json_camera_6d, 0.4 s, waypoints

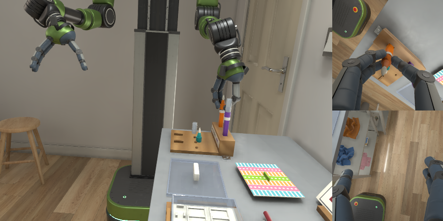R -334 -141 807, 9 95 -29, -98 3 -20, 126, tips 0 -75 146, 12 74 147, -12 74 147. L 188 -18 845, -12 92 37, 54 37 -76, 7, tips 0 13 145, 12 -11 146, -12 -11 146. Base. Camera 330, 6 -96 -28
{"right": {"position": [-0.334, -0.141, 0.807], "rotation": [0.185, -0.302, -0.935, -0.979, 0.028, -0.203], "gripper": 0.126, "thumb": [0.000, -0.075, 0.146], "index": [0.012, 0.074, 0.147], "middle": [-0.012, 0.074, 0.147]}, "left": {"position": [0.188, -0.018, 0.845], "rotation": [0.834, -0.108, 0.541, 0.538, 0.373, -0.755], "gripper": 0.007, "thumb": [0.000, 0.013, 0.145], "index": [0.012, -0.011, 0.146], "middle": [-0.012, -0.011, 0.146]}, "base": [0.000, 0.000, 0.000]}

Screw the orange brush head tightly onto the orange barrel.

{"right": {"position": [-0.334, -0.140, 0.807], "rotation": [0.185, -0.302, -0.935, -0.979, 0.028, -0.202], "gripper": 0.126, "thumb": [0.000, -0.075, 0.146], "index": [0.012, 0.074, 0.147], "middle": [-0.012, 0.074, 0.147]}, "left": {"position": [0.190, -0.018, 0.843], "rotation": [0.964, -0.021, 0.263, 0.252, 0.375, -0.892], "gripper": 0.000, "thumb": [0.000, 0.007, 0.142], "index": [0.012, -0.006, 0.144], "middle": [-0.012, -0.004, 0.144]}, "base": [0.000, 0.000, 0.000]}
